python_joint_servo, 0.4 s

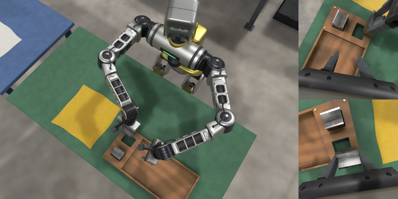R joints 100 2 -97 67 -87 84 -114, 523 34 890, 16 -1 -99, -3 -100 1, 60. L joints 103 40 -104 73 -59 70 -51, 560 179 907, 9 -43 -90, -98 -21 0, 53. Torso joints 303. Base. Camera 758 341 2148, -32 -23 -92, -59 81 0
right.servo_j([1.739, 0.038, -1.697, 1.170, -1.525, 1.469, -1.983])
right.gripper.move(0.060)
left.servo_j([1.795, 0.706, -1.820, 1.279, -1.033, 1.220, -0.886])
left.gripper.move(0.053)
torso.move(0.303)
base.move(0.000, 0.000, 0.000)

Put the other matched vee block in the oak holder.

right.servo_j([1.721, -0.067, -1.687, 0.954, -1.524, 1.465, -2.144])
right.gripper.move(0.050)
left.servo_j([1.771, 0.727, -1.785, 1.237, -0.998, 1.320, -1.102])
